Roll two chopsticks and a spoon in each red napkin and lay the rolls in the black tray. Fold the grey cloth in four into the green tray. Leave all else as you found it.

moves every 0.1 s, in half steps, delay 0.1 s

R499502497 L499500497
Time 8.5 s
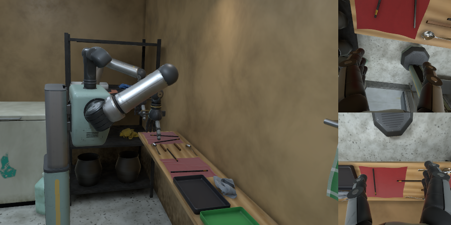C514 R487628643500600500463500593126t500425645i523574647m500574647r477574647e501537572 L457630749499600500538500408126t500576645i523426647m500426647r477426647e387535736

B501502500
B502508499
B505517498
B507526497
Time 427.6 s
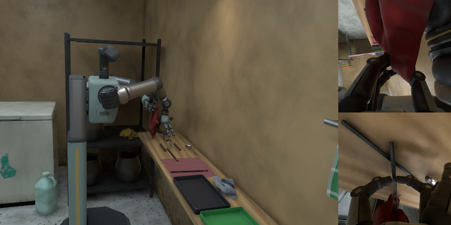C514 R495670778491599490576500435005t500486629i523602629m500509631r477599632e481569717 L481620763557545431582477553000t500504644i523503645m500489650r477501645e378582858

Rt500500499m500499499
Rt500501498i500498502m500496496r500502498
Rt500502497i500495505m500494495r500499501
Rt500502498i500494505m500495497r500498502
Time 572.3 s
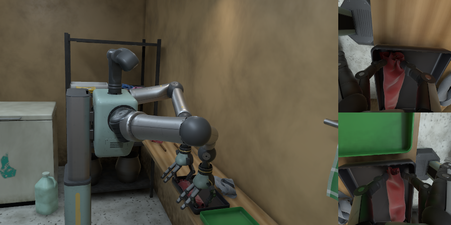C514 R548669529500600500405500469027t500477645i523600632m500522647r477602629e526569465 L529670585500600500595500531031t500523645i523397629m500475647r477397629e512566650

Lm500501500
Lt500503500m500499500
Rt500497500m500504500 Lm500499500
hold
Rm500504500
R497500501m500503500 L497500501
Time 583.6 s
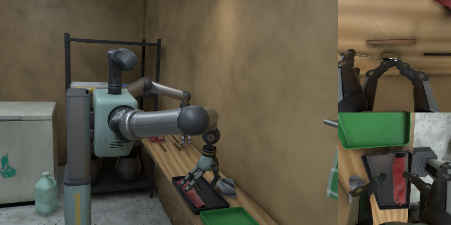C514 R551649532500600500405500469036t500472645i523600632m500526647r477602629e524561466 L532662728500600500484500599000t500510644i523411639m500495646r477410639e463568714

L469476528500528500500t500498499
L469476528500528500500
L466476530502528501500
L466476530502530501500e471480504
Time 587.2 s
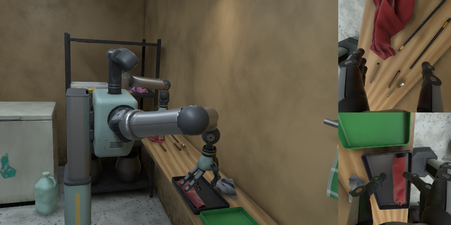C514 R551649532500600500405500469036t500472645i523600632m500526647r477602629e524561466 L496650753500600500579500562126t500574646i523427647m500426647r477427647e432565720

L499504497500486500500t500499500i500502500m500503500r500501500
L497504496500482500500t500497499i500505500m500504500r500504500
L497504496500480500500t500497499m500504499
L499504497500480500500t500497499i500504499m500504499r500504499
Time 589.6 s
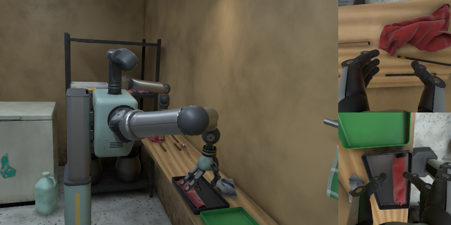C514 R551650532500600500405500469036t500472645i523600632m500526647r477602629e524561466 L497656750500600500480500598071t500547645i523459647m500459646r477457647e432570721

L498510495500488500500t500494500i500505500m500505500r500505500
L498510495500490500500t500495500i500505500m500505500r500505500
L500510496500492500500t500495500i500505500m500505500r500505500
L500510496t500495500i500505500m500504500r500505500
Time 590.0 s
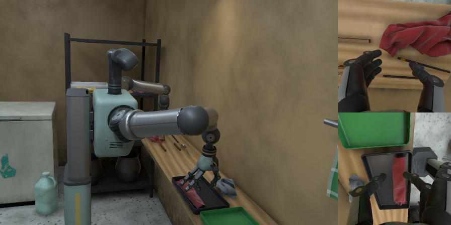C514 R551650532500600500405500469036t500472645i523600632m500526647r477602629e524561466 L497658750500600500471500596061t500542645i523463647m500464647r477462647e432571721

L498514495500498500500t500495500m500504500r500505500
L498520495t500495500i500504500m500504500r500505500
L501524494t500495500r500504500
L501526494t500495500i500503500m500503500r500504500
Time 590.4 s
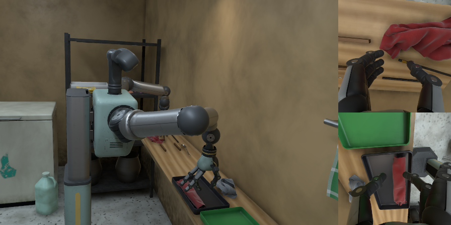C514 R551649532500600500405500469036t500472645i523600632m500526647r477602629e524561466 L497661749500600500469500595051t500537645i523468647m500468647r477468647e432572722

L500524496t500495500i500503500m500503500r500503500
L500520496t500499500i500501500m500501500r500501500
L499514497t500495499i500503500m500503500r500503500
Lt500497500i500501500m500501500r500501500
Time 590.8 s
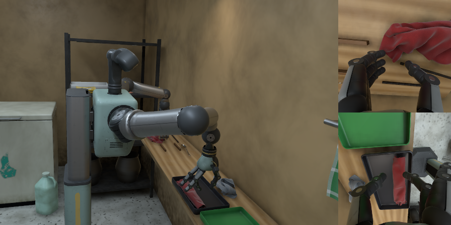C514 R551649532500600500405500469036t500472645i523600632m500526647r477602629e524561466 L497666748500600500469500595044t500533645i523471647m500471647r477471647e433573722

Lt500497500i500502500m500501500r500502500
Lt500499500i500499500r500499500
hold
L499506497i500499500r500499500
L499514497
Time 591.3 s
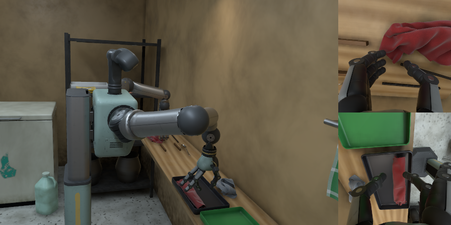C514 R551649532500600500405500469036t500472645i523600632m500526647r477602629e524561466 L497667748500600500469500595040t500530645i523472647m500472647r477472647e433574722

L498518499
L498520499
L498516499e499514502
L498512499e495514502
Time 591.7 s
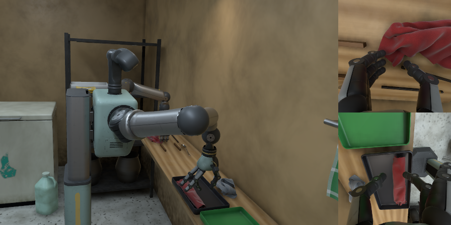C514 R551649532500600500405500469036t500472645i523600632m500526647r477602629e524561466 L497671748500600500469500595040t500530645i523472647m500472647r477472647e433576722

L498510499e497508501
L501506498
L499504497
L498504499
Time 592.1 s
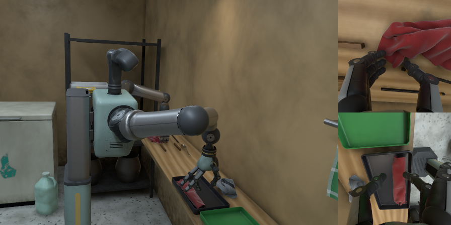C514 R551649532500600500405500469036t500472645i523600632m500526647r477602629e524561466 L497672748500600500469500595040t500530645i523472646m500472647r477472647e433577722

hold
Lt500498500i500502500m500502500r500502500
Lt500497499i500501500
Lt500499500i500500501m500501500r500501500
Lt500499500i500500501r500501500
Lt500496500i500502500m500502500r500503500
Lt500498500i500502500
Lt500499500i500501500m500501500r500501500
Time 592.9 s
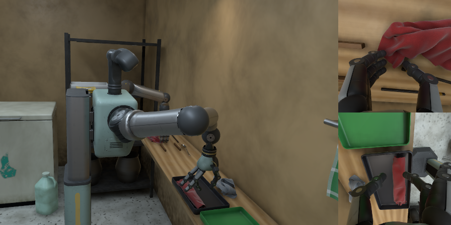C514 R551650532500600500405500469036t500472645i523600632m500526647r477602629e524561466 L497672748500600500469500595036t500527645i523473647m500474647r477474647e433577722

Lt500496499i500503499m500503499r500503499
Lt500492498i500505499m500504499r500504499
Lt500491498i500506499m500505499r500505499
Lt500493498r500504499
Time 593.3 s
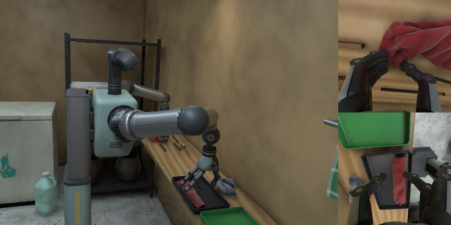C514 R551650532500600500405500469036t500472645i523600632m500526647r477602629e524561466 L497673748500600500469500595026t500522644i523476645m500478646r477478646e433577722

Lt500494499i500504500m500504500r500504500
Li500504500m500504500r500503500
Lt500496500r500503500
L497502501t500497500i500504500m500503500r500503500
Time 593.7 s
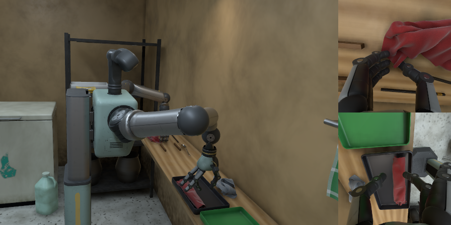C514 R551649532500600500405500469036t500472645i523600632m500526647r477602629e524561466 L497673748500600500469500595014t500515642i523482645m500483646r477483646e433577722

Lt500497500m500503500r500503500
Lt500497499i500503500m500503499r500503499
Lt500497499i500503500m500503499r500503499
L499500502t500497499i500503500r500503499
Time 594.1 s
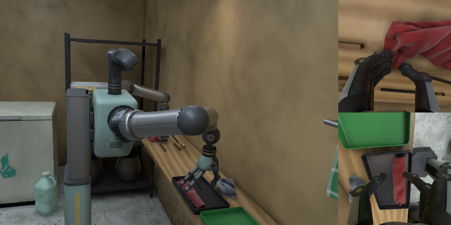C514 R551649532500600500405500469036t500472645i523600632m500526647r477602629e524561466 L497673748500600500469500595008t500512642i523485645m500486645r477486645e433577722

Lm500502500r500502500
Lt500498500i500502500m500502500r500502500
hold
Lt500498500i500502500m500502500r500502500
L498502499
Lt500498500i500502500m500502500r500502500
Lm500502500
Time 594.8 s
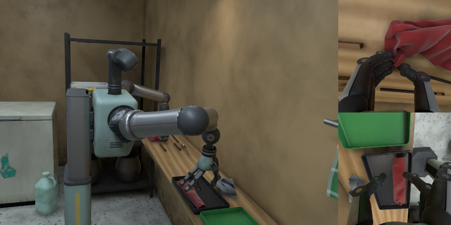C514 R551649532500600500405500469036t500472645i523600632m500526647r477602629e524561466 L497673748500600500469500595000t500508641i523489645m500490645r477490645e433577722

Lt500498500r500502500
Li500502500m500502500
Lt500498500r500502500
L498500499i500502500m500502500
Lt500498500m500502500
Lt500498499i500502500m500503499r500502500
Lt500497499m500503499
hold
Li500501500m500503499
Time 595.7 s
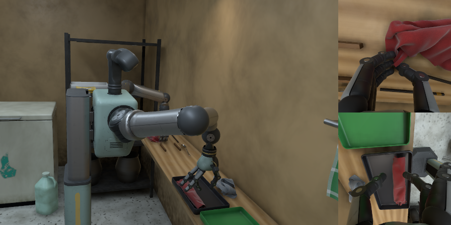C514 R551649532500600500405500469036t500472645i523600632m500526647r477602629e524561466 L497673748500600500469500595000t500506642i523493645m500491645r477494645e433577722

Lr500501500
Li500501500m500504499
L496496498t500497499
L494490499
L494484499i500501500r500501500
L494480499
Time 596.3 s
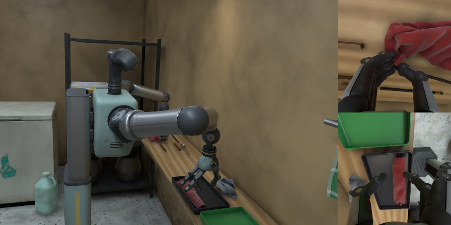C514 R551649532500600500405500469036t500472645i523600632m500526647r477602629e524561466 L496671748500600500469500595000t500505642i523494645m500491646r477495645e432577722

L491478500
L489476499t500497499
L488468501m500505499
L486460502
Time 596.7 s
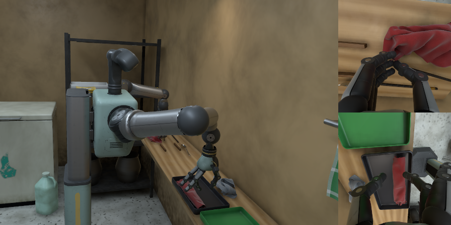C514 R551649532500600500405500469036t500472645i523600632m500526647r477602629e524561466 L495666749500600500469500595000t500505642i523494645m500491646r477496645e430576722

L484454506
L483452508t500503503i500499502m500501500r500499502e486470496
L484454506t500501503i500501502m500505500r500501502e492458494
L487458505t500499502i500502501r500502501e490462493
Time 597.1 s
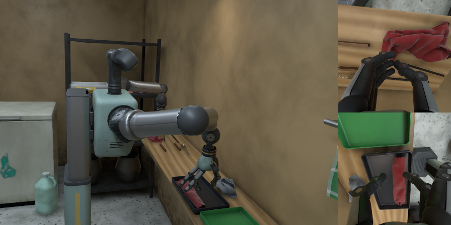C514 R551649532500600500405500469036t500472645i523600632m500526647r477602629e524561466 L492655750500600500469500595000t500507644i523494646m500491647r477495646e427573722

L488476503t500499500i500501500m500503499r500501500e495478496
Lt500497498i500502499m500504498r500502499e501490498
Lt500496498
hold
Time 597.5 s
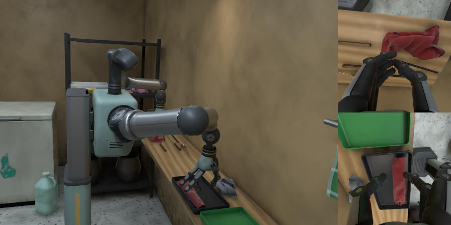C514 R551649532500600500405500469036t500472645i523600632m500526647r477602629e524561466 L490651751500600500469500595000t500507644i523496646m500492647r477497646e425568721

Lt500497499i500501500
hold
L497504496t500499500i500499500m500503499r500498500
L498508495t500501500i500498500m500502499r500497500
L498510495t500506501i500493501m500497500r500492501
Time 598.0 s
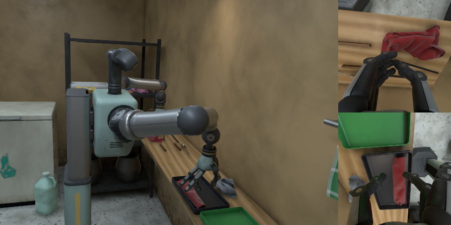C514 R551649532500600500405500469036t500472645i523600632m500526647r477602629e524561466 L490652751500600500469500595000t500507645i523496646m500492647r477496646e425568721

L499510493t500502500i500497501m500501499r500496501
L499510493t500504500i500495500m500498499r500495500
L497510492t500501500i500498500m500499499r500499500
L498512490t500505500i500495500m500496500r500496500
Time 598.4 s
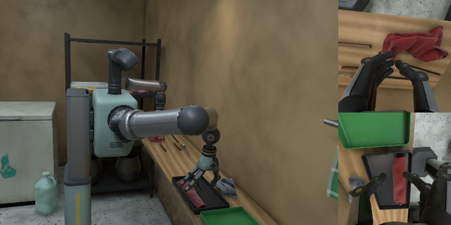C514 R551649532500600500405500469036t500472645i523600632m500526647r477602629e524561466 L490653750500600500469500595001t500510645i523491646m500491646r477491646e425569721

L498514490t500502500i500498500m500498500r500498500
L497514492t500505500i500496500m500496500r500495500
L497514492t500502500i500499500m500498500r500498500e495514502
L498514490t500505500i500496500m500495500r500496500e496518503
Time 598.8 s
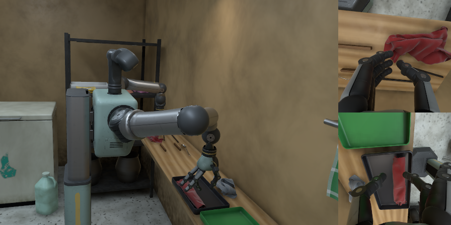C514 R551650532500600500405500469036t500472645i523600632m500526647r477602629e524561466 L490656748500600500469500595010t500514645i523487647m500487646r477487646e424571721

L498516490t500502500i500498500m500498500r500499500
L500516491t500505500i500495500m500496500r500496500
L499516493t500502500i500498500m500499500r500498500
L497516492t500504500i500496500m500496500r500495500
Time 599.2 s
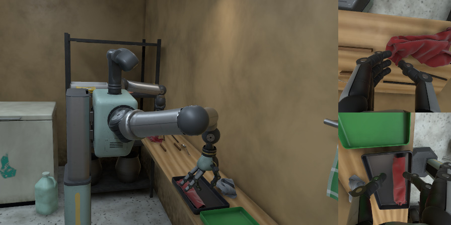C514 R551649532500600500405500469036t500472645i523600632m500526647r477602629e524561466 L490659746500600500469500595016t500518645i523484647m500484646r477484646e423573722

L497516492t500501500i500499500m500498500r500498500
L498516495t500504500i500496500m500495500r500495500
L500516496t500502500i500498500m500498500r500499500e499514502
L498518495t500505500i500495500m500496500r500496500e499514502
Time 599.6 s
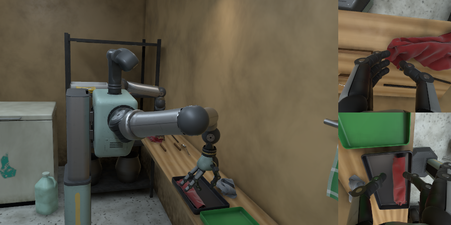C514 R551649532500600500405500469036t500472645i523600632m500526647r477602629e524561466 L490663745500600500469500595023t500521645i523481647m500480646r477480646e423574722

L496520498t500507500i500493500m500493500r500494500
L498518499t500510500i500490500m500490500r500490500
L498520499t500511500i500490500m500490500r500489500
L499522497m500493500
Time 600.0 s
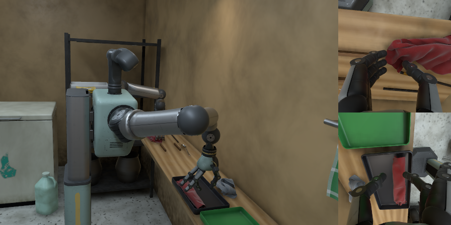C514 R551650532500600500405500469036t500472645i523600632m500526647r477602629e524561466 L490668745500600500469500595041t500530645i523471647m500471647r477471646e424577722

L498520499i500496500
L498516499
L498514499
L498512499
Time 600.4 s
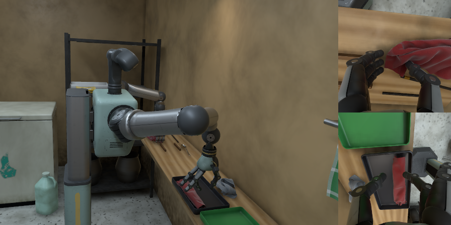C514 R551649532500600500405500469036t500472645i523600632m500526647r477602629e524561466 L490671745499600500469500595049t500534645i523467647m500467646r477467646e424577722

L498508499
L499504497
hold
L498502499t500499500
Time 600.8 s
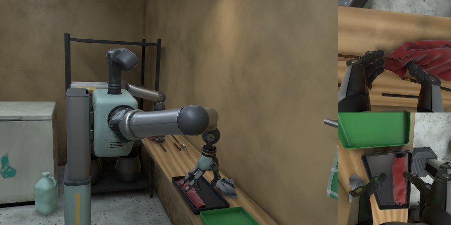C514 R551650532500600500405500469036t500472645i523600632m500526647r477602629e524561466 L490672745500600500469500595050t500535645i523467647m500467646r477467646e424578722

Lt500496499i500502500m500502500r500502500
Lt500498500m500501500r500501500
Lt500498500i500501500
Lt500495500i500503500m500503500r500503500
L498502499t500497500
Li500501500m500501500r500501500
Lt500494499i500503500m500503500r500503500
Lt500491498i500505499m500505499r500505499
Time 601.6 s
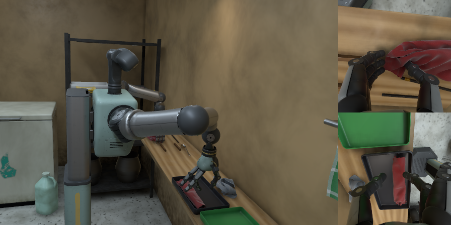C514 R551650532500600500405500469036t500472645i523600632m500526647r477602629e524561466 L490672745500600500469500595043t500531645i523471647m500470647r477470646e424578722

Lt500490498i500506499m500505499r500505499
Lt500492498i500506499m500505499r500505499
Lt500494499m500504500r500504500
L497500501t500495499i500504500m500504500r500504500
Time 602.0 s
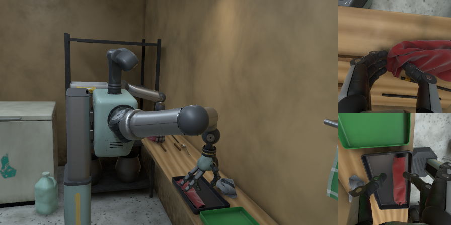C514 R551650532500600500405500469036t500472645i523600632m500526647r477602629e524561466 L490672745500600500469500595029t500522643i523476646m500475646r477475646e424578722

Li500504500m500504500r500504500
L499500502t500496500i500504500m500504500r500504500
Lt500496500i500504500m500504500
L497502501t500496500r500503500
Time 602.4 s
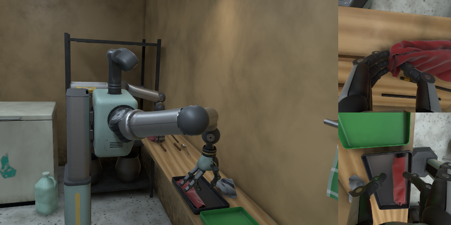C514 R551649532500600500405500469036t500472645i523600632m500526647r477602629e524561466 L490672745500600500469500595019t500517642i523481646m500481646r477480646e424578722

L497502501t500496499i500503499m500503499r500504499
Lt500496499i500503499m500503499
L497500501i500503500m500503500r500503500
hold
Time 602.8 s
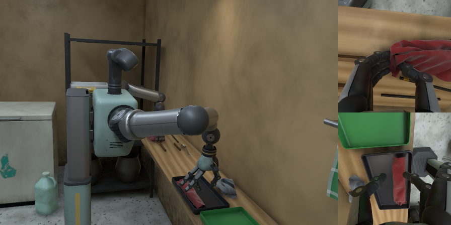C514 R551649532500600500405500469036t500472645i523600632m500526647r477602629e524561466 L489672745500600500469500595012t500513642i523484645m500483645r477483645e424578722

Lt500498500i500502500m500502500r500502500
Lt500498500i500503500m500503500r500502500
L499502502t500498500r500502500
Lt500498500r500502500
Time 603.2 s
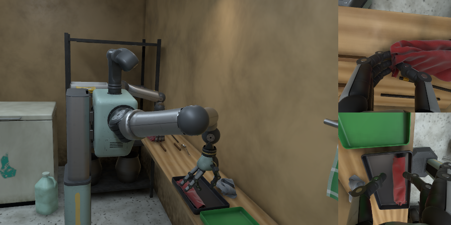C514 R551649532500600500405500469036t500472645i523600632m500526647r477602629e524561466 L489672746500600500469500595006t500510642i523488645m500487645r477486645e424578722

L497500501t500497500i500502500m500502500r500502500
Lm500502500r500502500
Lt500497500i500502500m500503500r500502500
Li500503499m500503499r500503499
Lt500497499m500503499
